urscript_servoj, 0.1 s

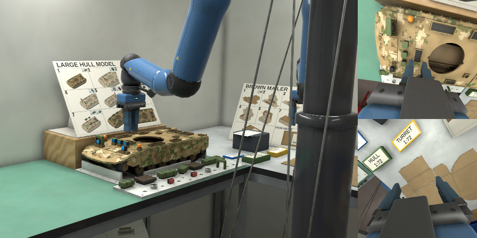R joints 51 -7 116 0 -110 -36, 272 -453 154, 0 0 -100, -26 -97 0, 94. L joints -6 18 84 0 -102 14, 545 171 146, 1 0 -100, 15 -99 0, 22. Torso joints 815. Base. Camera -776 1048 444, 76 -63 -16, -63 -77 3
servoj([0.8866, -0.1175, 2.0263, -0.0027, -1.9119, -0.6248]) # right
rq_move(0) # right
servoj([-0.0964, 0.3157, 1.4683, -0.0028, -1.7780, 0.2416]) # left
rq_move(195) # left
set_torso([0.815])
set_base([0.000, 0.000, 0.0000])

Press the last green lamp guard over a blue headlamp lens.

servoj([-0.2065, 0.2461, 1.5393, 0.0010, -1.7832, 0.3518]) # left
